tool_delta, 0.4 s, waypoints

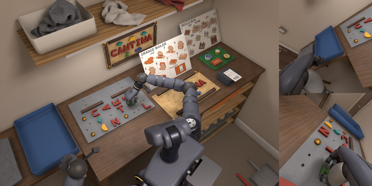R -87 1217 925, 0 100 0, -85 0 -53, 10, tips 15 28 124, 15 64 125, 7 43 74, -10 40 65, -21 39 59. L -325 994 385, 0 100 0, 74 0 -67, 96, tips 15 12 123, 21 -106 124, 4 -106 125, -13 -107 122, -28 -104 102. Base. Camera 1246, -2 76 65, 100 3 0

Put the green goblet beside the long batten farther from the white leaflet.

R500499486500500500490t501515496i503485495m500500495r500500496l501501496 L500500500 B500500500
